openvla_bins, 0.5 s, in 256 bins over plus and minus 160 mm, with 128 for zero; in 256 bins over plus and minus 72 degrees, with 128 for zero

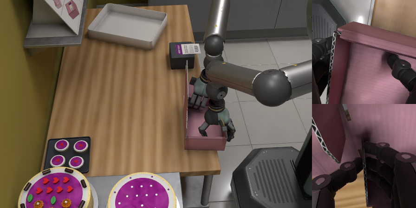R 169 -1 1561, -21 67 71, -19 69 -70, 0, tips 0 -7 142, 23 7 146, 0 7 145, -23 7 145. L 238 124 1438, 11 75 65, -99 16 -2, 66, tips 0 43 144, 23 -41 147, 0 -41 147, -23 -42 147. Base. Camera 1992, -2 -69 -73

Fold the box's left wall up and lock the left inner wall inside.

128 128 128 128 128 128 0 128 128 128 128 128 128 128 128 128 128 128 128 128 132 126 127 127 127 134 128 128 128 128 128 128 128 128 128 128 128 128 128 128 128
